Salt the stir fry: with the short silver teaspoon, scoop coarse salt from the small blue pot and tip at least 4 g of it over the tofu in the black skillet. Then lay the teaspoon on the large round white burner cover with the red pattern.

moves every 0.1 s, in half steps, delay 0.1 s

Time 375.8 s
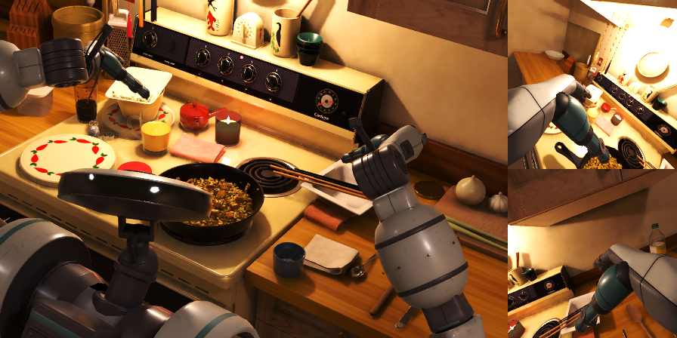C532 R581720637474556579588480543119t521486652i530630654m506630655e616775511 L446705669565563542552502415119t521513652i530370654m506370654e317708609

hold
R496506499500498498500t500503501i500497501m500496500
R491514496503496497500t500507501i500493501m500493500
R479532491506490491500t500510501i500490501m500490500
R470552487509484486500t500503501i500496501m500499500
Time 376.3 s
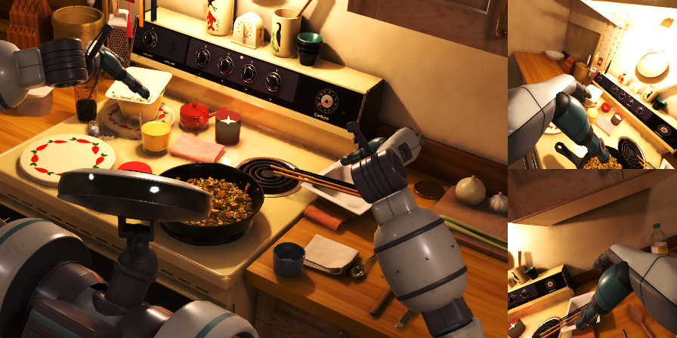C532 R579723636473555579586476546109t522493653i530622655m506624654e616777507 L446705669565563542552502415119t521513652i530370654m506370654e317708609

R461570481510478484500t500511502i500495501m500497500
R454582475508472483500t500501500i500500499m500498500
R451588471504466484500t500502499i500499499m500495500
R452590469499464485500t500498499i500499499m500496500
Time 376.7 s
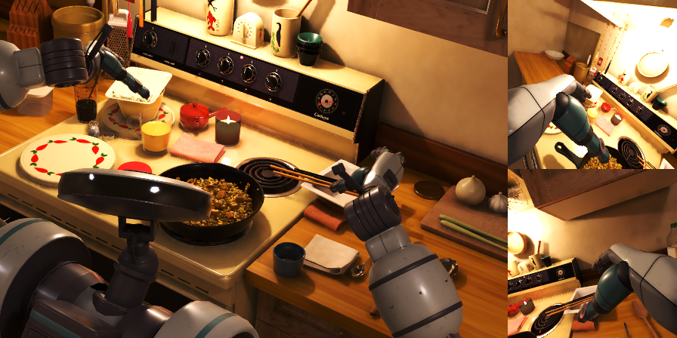C532 R570740631465555576572464560101t522498654i530619655m506620654e615786491 L446705669565563542552502415119t521513652i530370654m506370654e317708609

R456584468494462488500t500502500i500497500m500498500
R460580470487462493500t500516501i500488501m500494500
R463572471482462496500t500500499i500499500m500499500
R465564474480464500500t500502500i500498500m500498500
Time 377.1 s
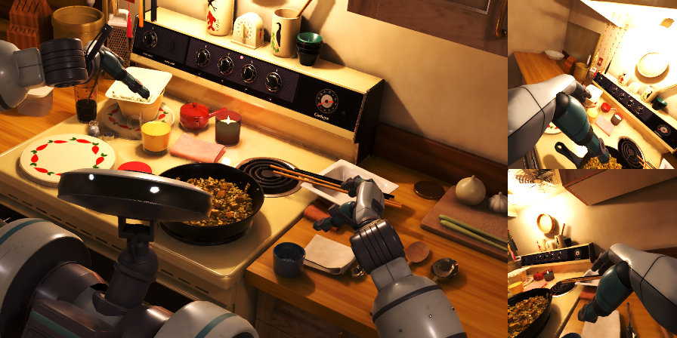C532 R560757624450563560551465578087t522506654i530612655m506615655e615785476 L446704669565563542552503415119t521513652i530370654m506370654e317708609

R468556476479466501500t500492499i500506499m500502500
R470550479476468505500
R475544482474472504500
R479534485476474505500i500501500
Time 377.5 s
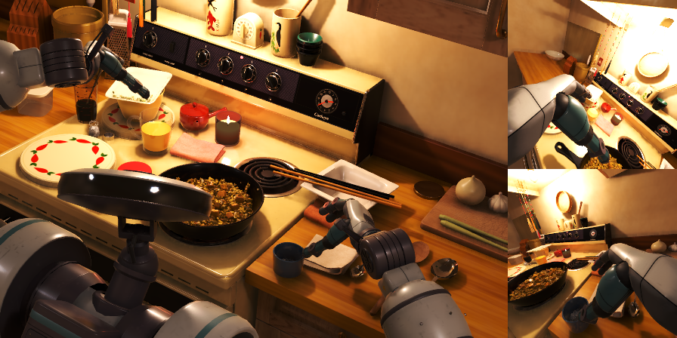C532 R553768618438569537533479592097t521499653i530617654m506617655e615782474 L446705669565563542552503415119t521513652i530370654m506370654e317708609

R484524488480480506500
R488516491487488505500
R493506496493494503500
hold
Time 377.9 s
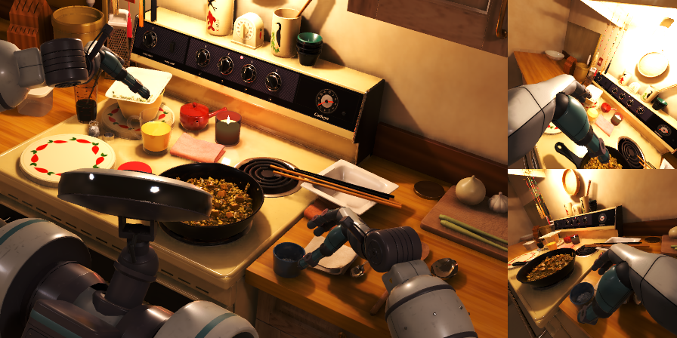C532 R550771616433570524524490597098t521499653i530617654m506617654e615783477 L446705669565563542552503415119t521513652i530370654m506370654e317708609

R500500500
hold
hold
hold
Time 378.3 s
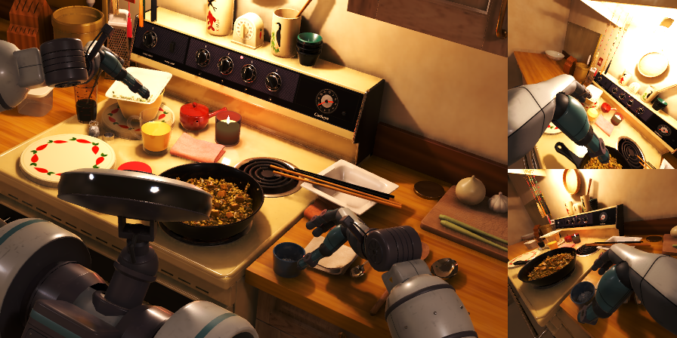C532 R550771616432570524523490597098t521499653i530617654m506617654e615783477 L446705669565563542552503415119t521513652i530370654m506370654e317708609

R495506503
R490512508
R480522514
R474530517
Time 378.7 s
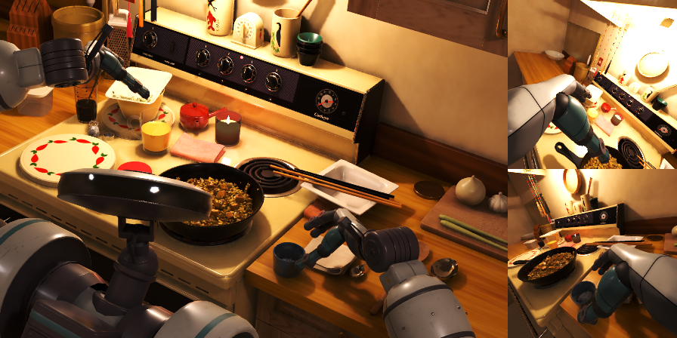C532 R548774617432570524524490597098t521499653i530617654m506617654e615785479 L446705669565563542552503415119t521513652i530370654m506370654e317708609

R472536516
R474534515
R477532511
R480528508
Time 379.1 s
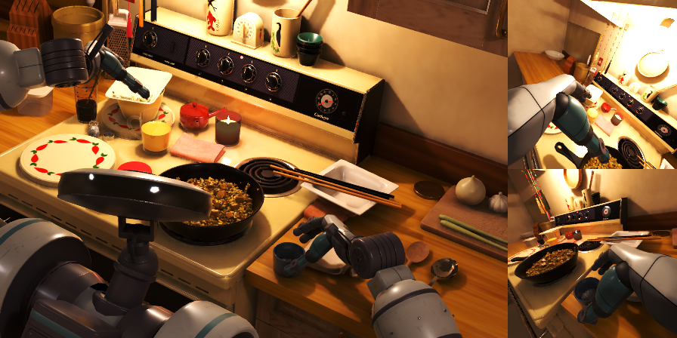C532 R542781620432570523523490597098t522499653i530617654m506617654e614789483 L446705669565563542552503415119t521513652i530370654m506370654e317708609

R487520505
R493514503
hold
R498502500
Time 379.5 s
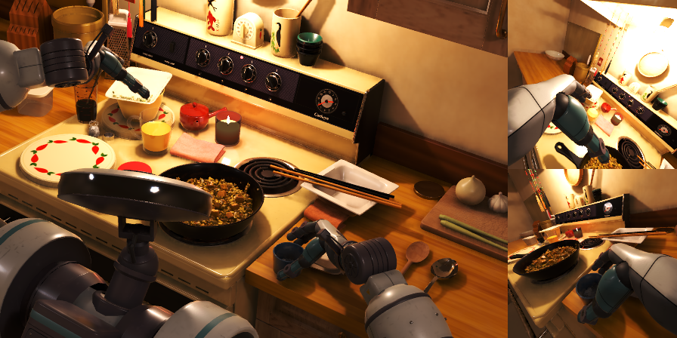C532 R540784621432570524523490597098t522499653i530617654m506617654e613791483 L446705669565563542552503415119t521513652i530370654m506370654e317708609

hold
hold
Rt500502500i500498500m500498500
Rt500505500i500495500m500495500
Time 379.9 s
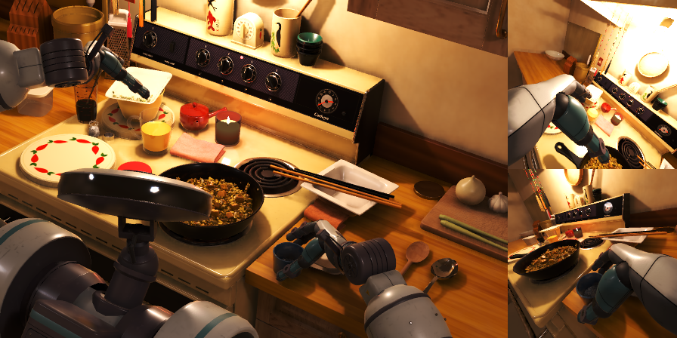C532 R540784621432570524523490597098t522499653i530617654m506617654e613791483 L446705669565563542552503415119t521513652i530370654m506370654e317708609

Ri500495500
Rt500504500i500494500m500495500
Rt500504500i500494500m500495500
Rt500504500i500494500m500495500
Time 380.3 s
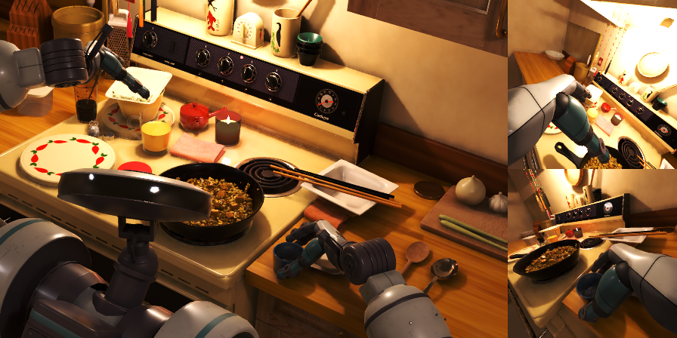C532 R540784621432570524523490597085t522504653i530610654m506610654e613791483 L446705669565563542552503415119t521513652i530370654m506370654e317708609

Rt500504500i500494500m500495500
Rt500504500i500495500m500495500
Rt500504500i500495500m500495500
Rt500504500i500495500m500495500
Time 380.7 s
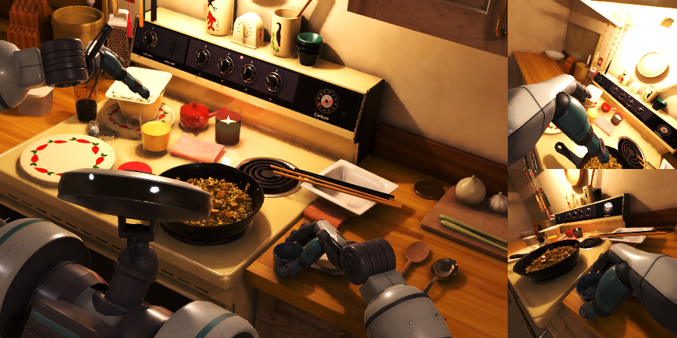C532 R540784621432570524523490597075t522509653i530604654m506605655e613791483 L446705669565563542552503415119t521513652i530370654m506370654e317708609

Rt500504500i500495500m500495500
Rt500504500i500495500m500495500
Rt500499500i500495500m500495500
Ri500501500m500495500
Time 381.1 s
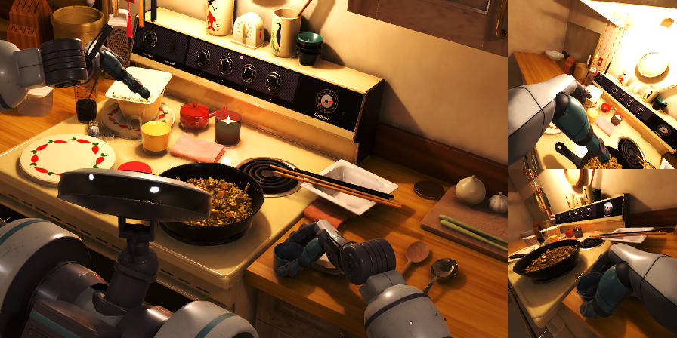C532 R540784621432570524523490597067t522511653i530599655m506598655e613791483 L446705669565563542552503415119t521513652i530370654m506370654e317708609

Ri500501500m500495500
Rm500499500
Rt500507500i500496500
Rt500513499i500492499m500498499
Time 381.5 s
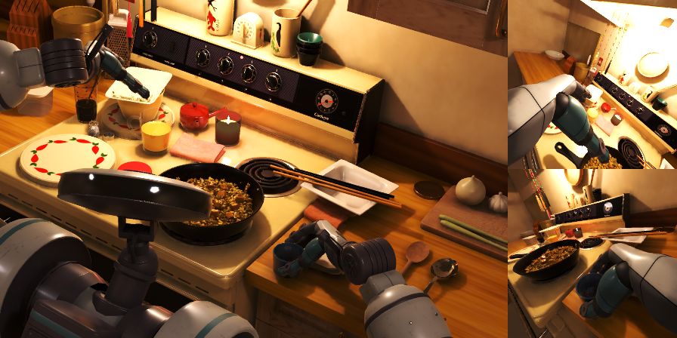C532 R540784621432570524523490597067t522510653i530599655m506596655e613791483 L446705669565563542552503415119t521513652i530370654m506370654e317708609

Rt500517499i500490499m500496499
R500498500t500514499m500495499
R500494500498500498500t501515499i500489499m500493499
R500486500499500494500
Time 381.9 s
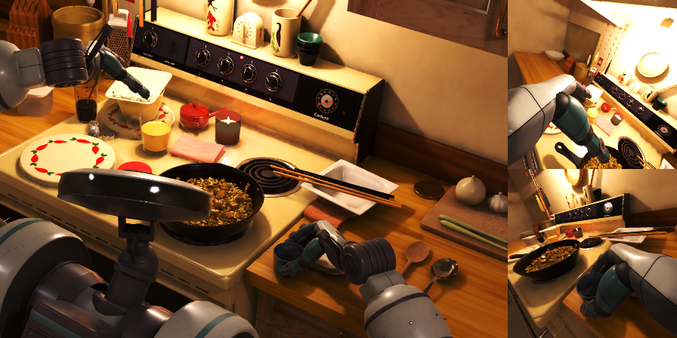C532 R540784621432570523523490597064t521513653i530597654m506596655e613791484 L446705669565563542552503415119t521513652i530370654m506370654e317708609

R498480502499500485500
R494478501497500477500
R492478500495500468500
R494480501494500462500
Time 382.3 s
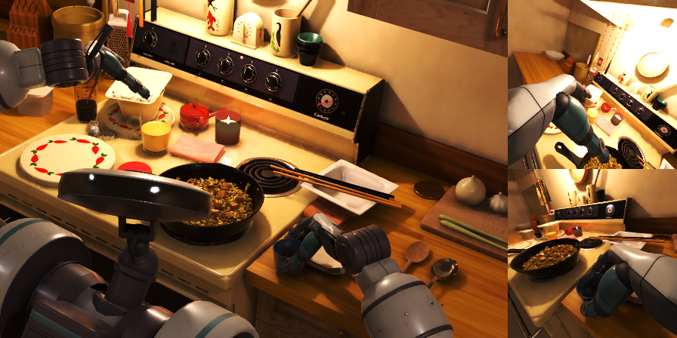C532 R540780621444580522522489597063t521512653i530596654m506595655e615787490 L446705669565563542552503415119t521513652i530370654m506370654e317707609

R494482501495500460500
R492486500495500460500
R490490500495500460500
R489492502495500460500
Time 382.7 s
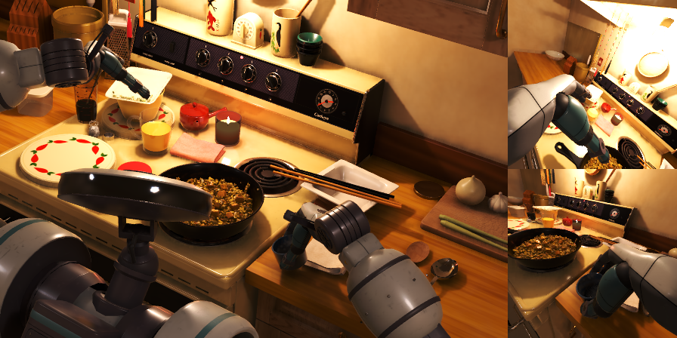C532 R539778621469593518518487597063t521512653i530596654m506595655e616780503 L446705669565563542552503415119t521513652i530370654m506370654e317707609

R491494502495500460500
R491494502495500460500
R489494502494500462500
R489496502494500462500
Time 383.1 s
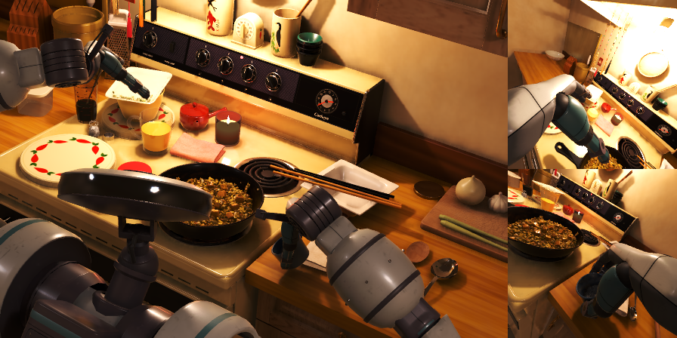C532 R539778621497599515514486598063t522512653i530596654m506595655e616774516 L446705669565563542552503415119t521513652i530370654m506370654e317707609

R490496500495500460500
R490496500495500460500
R489498502495500460500
R489498502495500460500e484446564
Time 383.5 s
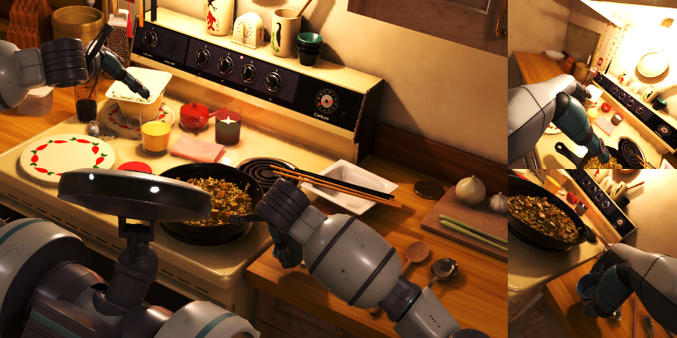C532 R539777621521597512511486598063t522512653i530596654m506595655e614768526 L446705669565563542552503415119t521513652i530370654m506370654e317707609

R489498502494500462500e488420553
R492498500494500464500e488410544
R492500500495500466500e484414542
R492502500496500470500e483422537
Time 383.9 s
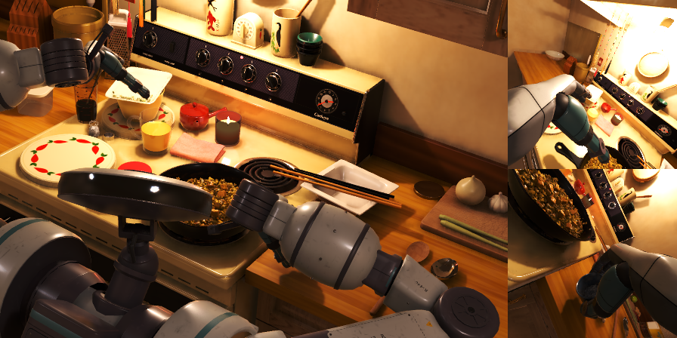C532 R538777621550586507507488599063t522512653i530596654m506595655e610750540 L446705669565563542552503415119t521513652i530370654m506370654e317707609

R493502503496500472500e480424536
R496502501496500474500e476426534
R494502501496500474500e474424533
R494502499496500474500e468424534
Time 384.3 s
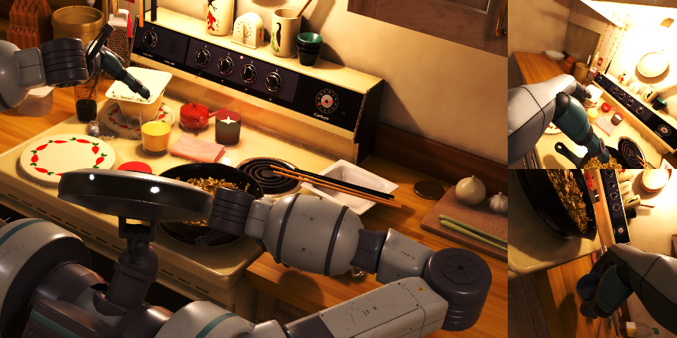C532 R538777621566575505505489599063t522512653i530596654m506595655e606734547 L446705669565563542552503415119t521513652i530370654m506370654e317708609

R494500501497500477500e466428531
R496502501498500483500e472446524
R498504500497500487500e480464518
hold
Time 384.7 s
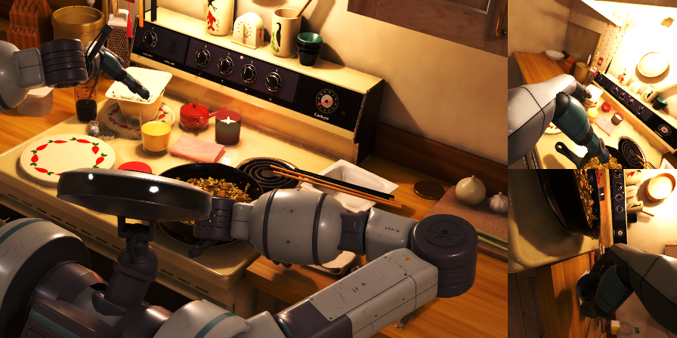C532 R537777621575566504503490599063t522512653i530596654m506595655e601724551 L446705669565563542552502415119t521513652i530370654m506370654e317708609

hold
hold
hold
hold
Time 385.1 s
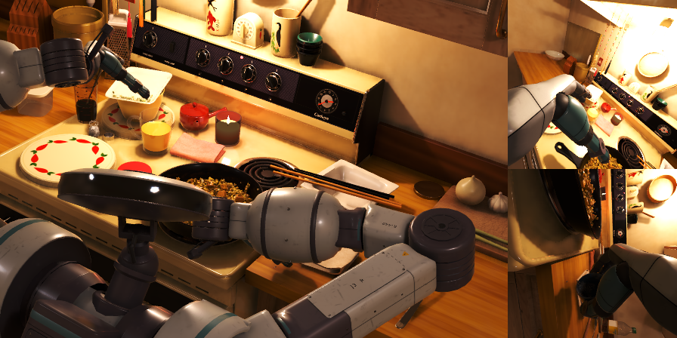C532 R537777621576565503503491600063t522512653i530596654m506595655e600722552 L446705669565563542552503415119t521513652i530370654m506370654e317708609

hold
hold
hold
hold
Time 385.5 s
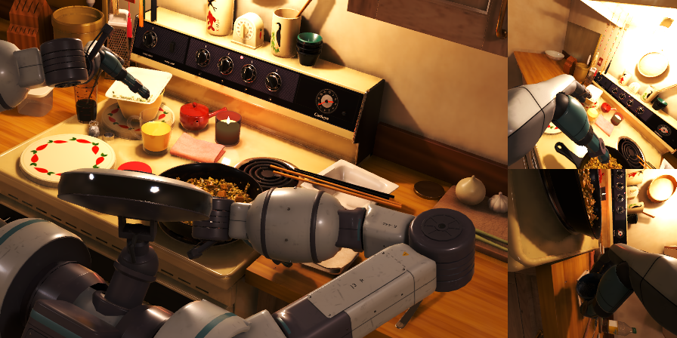C532 R537777621576565503503491600063t522512653i530596654m506595655e600722552 L446705669565563542552503415119t521513652i530370654m506370654e317708609

hold
R500498500501500504500e502490492
R502496500501500513500e507480477
R504494499503500523500e518478457
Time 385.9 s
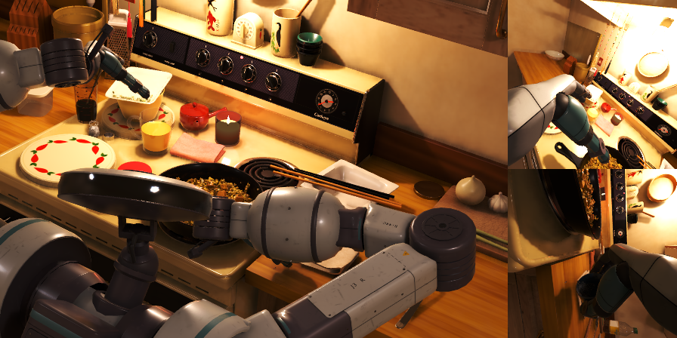C532 R537777621573568504504491599063t522512653i530596654m506595655e601720550 L446705669565563542552502415119t521513652i530370654m506370654e317708609

R505494497505500532500
R507492497506500536500
R508496500505500540500
R510496500505498540500
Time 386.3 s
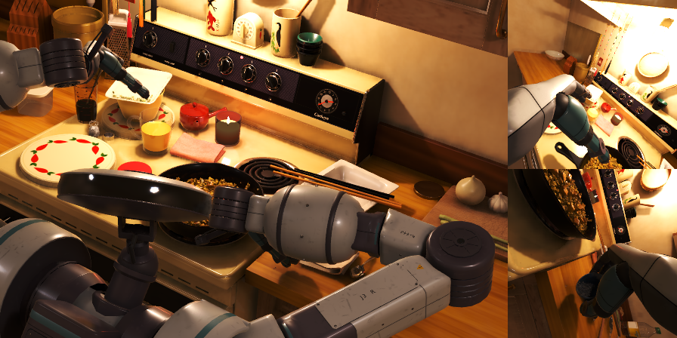C532 R538777621555584506507488599063t522512653i530596654m506595655e608723538 L446705669565563542552502415119t521513652i530370654m506370654e317708609

R509498498505498540500
R509498498505500540500e537552428
R511498498505500540500e532558429
R511500498505500540500e526550430
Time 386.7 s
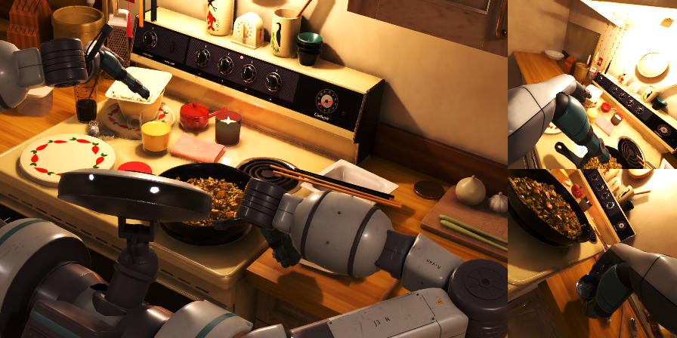C532 R538777621528595510510487599063t522512653i530596654m506595655e615733524 L446705669565563542552502415119t521513652i530370654m506370654e317708609

R511502498505500540500e523538427
R509504498505500540500
R511500498505500540500
R511502498505500540500
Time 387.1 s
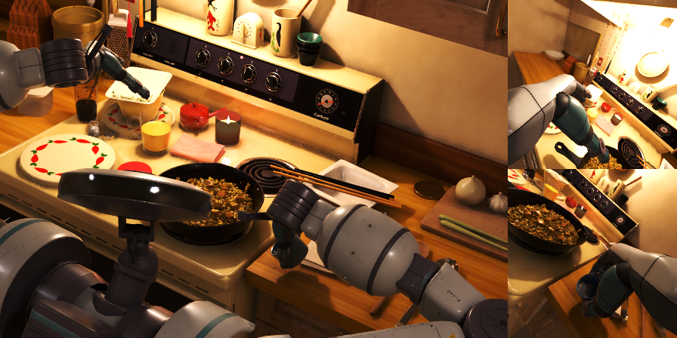C532 R539777621504599513513487598063t522512653i530596654m506595655e618739513 L446705669565563542552502415119t521513652i530370654m506370654e317708609

R511504498505500540500
R508504500507500541500
R510504500507500541500
R511506498505500540500
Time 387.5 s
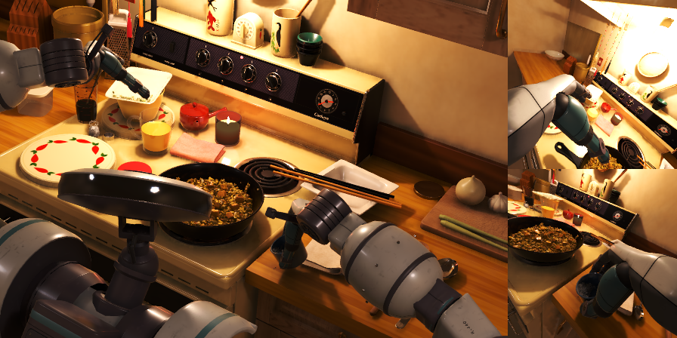C532 R539778621476595517517487598063t522512653i530596654m506595655e621747499 L446705669565563542552502415119t521513652i530370654m506370654e317708609

R509508498505500540500e501526443
R509514498505500540500e498526446
R508518500505500540500e496528452
R506518499506498536500
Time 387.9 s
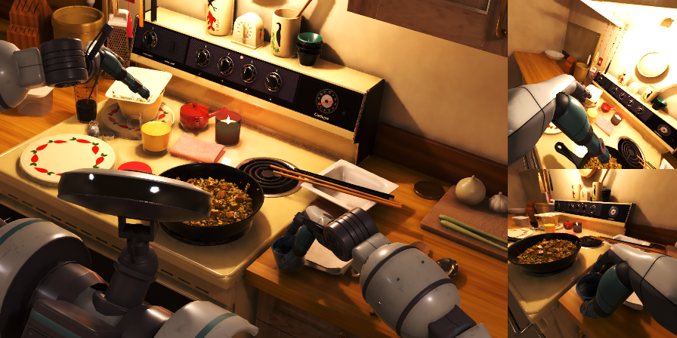C532 R540780621447582521521489597063t522512653i530596654m506595655e621755485 L446704669565563542552503415119t521513652i530370654m506370654e317708609

R506520499505500532500
R506518499503500523500
R504516499501500515500
R500512500501500506500
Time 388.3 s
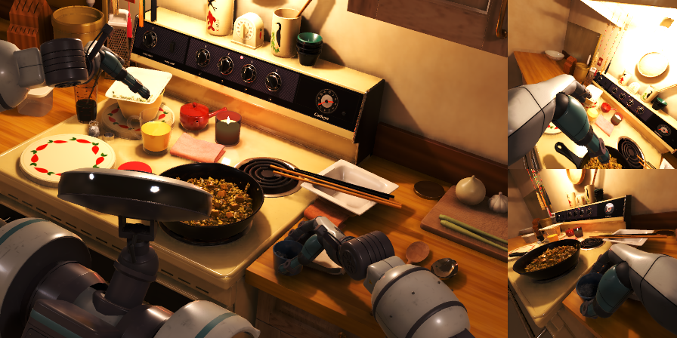C532 R540783621433571523523490597063t522512653i530596654m506595655e620759479 L446705669565563542552503415119t521513652i530370654m506370654e317708609

R498508500t500512500i499493500m500496499
R498504500t500504500i500498500m500498500
Rt500499500i501500500m500501500
Ri500501500
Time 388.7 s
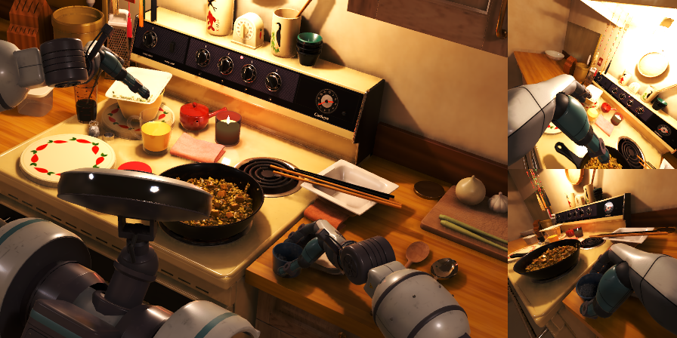C532 R540784621433570523523490597065t522511653i530597655m506596655e620760479 L446705669565563542552503415119t521513652i530370654m506370654e317707609

Rt500499500m500501500
Ri500501500m500501500
Rt500497500i500503500m500503500
Rt500494500i500509500m500508500
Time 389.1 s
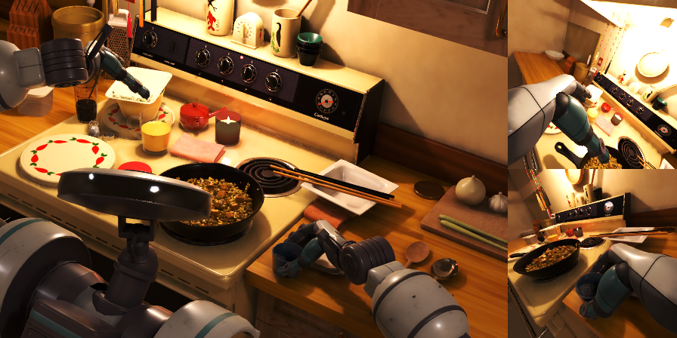C532 R540784621433570523523490597068t522509653i530599655m506597655e620760479 L446705669565563542552503415119t521513652i530370654m506370654e317707609

Rt500492500i500511500m500513500
Rt499491500i500512500m500514500
Rt499491500i500511500m500513500
Rt500494500
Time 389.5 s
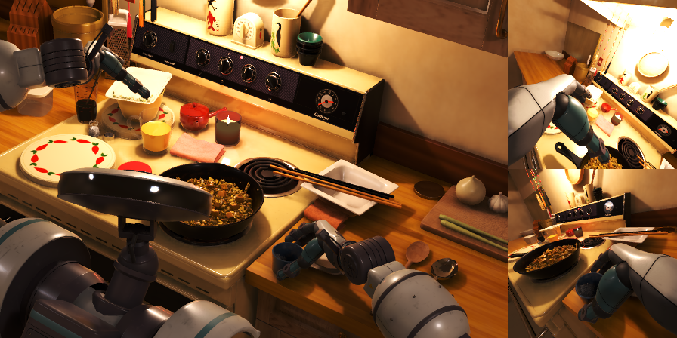C532 R540784621433570523523490597094t521499653i530613655m506613655e620760479 L446705669565563542552503415119t521513652i530370654m506370654e317707609

Rt500498500
Rt500502500
hold
hold
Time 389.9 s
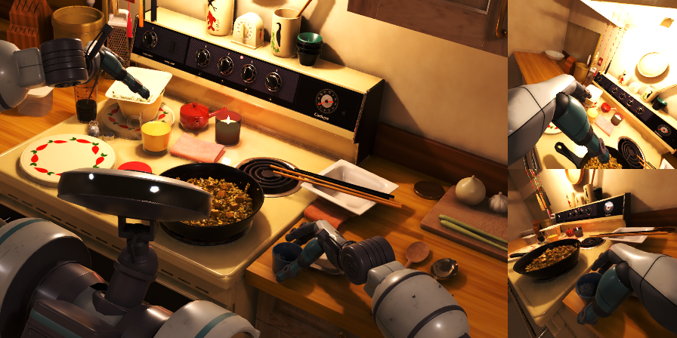C532 R540784621433570523523490597098t521498653i530617655m506617655e620760479 L446705669565563542552503415119t521513652i530370654m506370654e317707609

hold
hold
hold
hold
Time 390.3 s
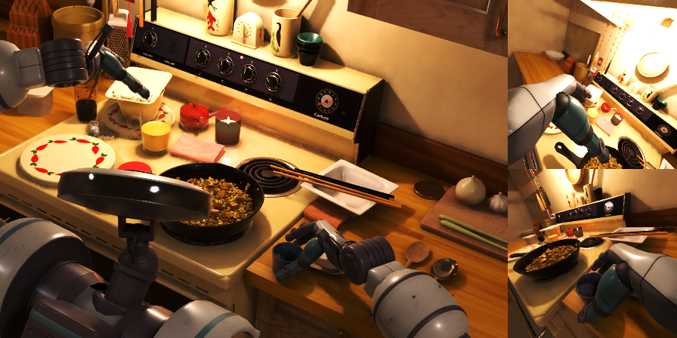C532 R540784621433570523523490597098t521499653i530617655m506617655e620760479 L446705669565563542552503415119t521513652i530370654m506370654e317707609

hold
hold
hold
hold
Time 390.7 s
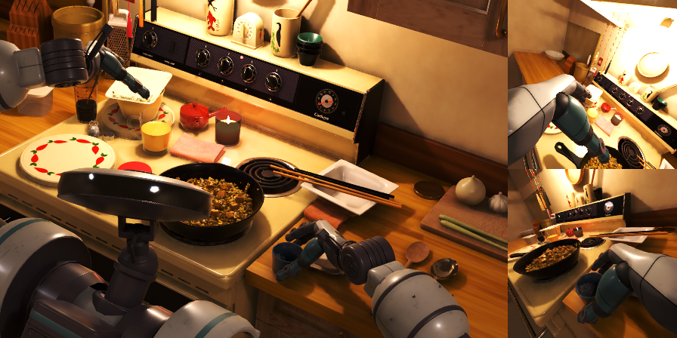C532 R540784621433570523523490597098t521499653i530617655m506617655e620760479 L446705669565563542552503415119t521513652i530370654m506370654e317707609

hold
hold
hold
Li499500500m500508500
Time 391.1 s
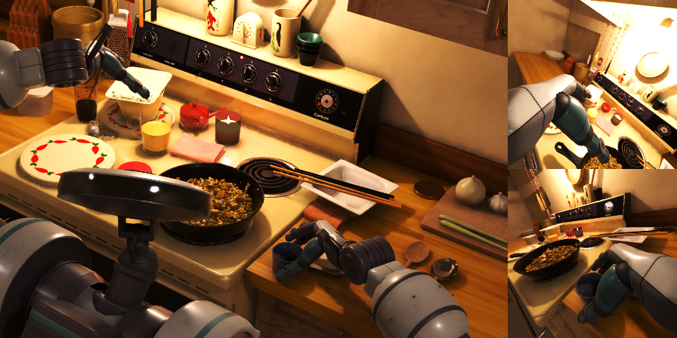C532 R540784621433570523523490597098t521499653i530617655m506617655e620760479 L446705669565563542552503415119t521513652i530370654m506370654e317707609

Li496500500m500532494
Li493500499m501562471
Li493500499m502564445
hold
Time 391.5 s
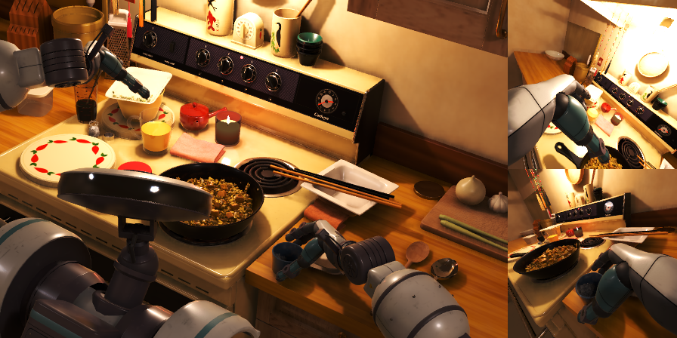C532 R540784621433570523523490597098t521499653i530617655m506617655e620760479 L446705669565563542552503415092t521514652i523371653m507432626e317707609

hold
Lm501503491
Lm501501493
hold
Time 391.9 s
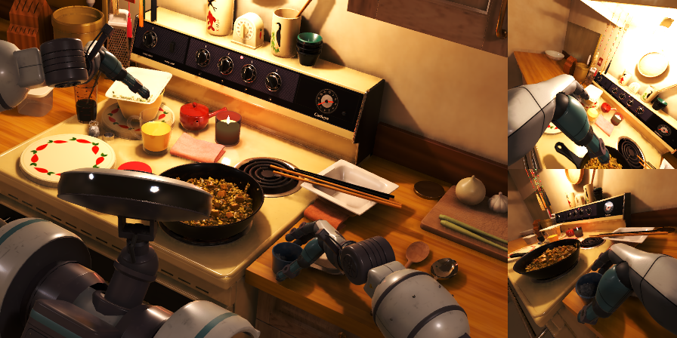C532 R540784621433570523523490597098t521499653i530617655m506617655e620760479 L446705669565563542552503415085t521514652i522371653m508446598e317707609

hold
hold
hold
R502494500 L502502502502504498500t500499500i500508502
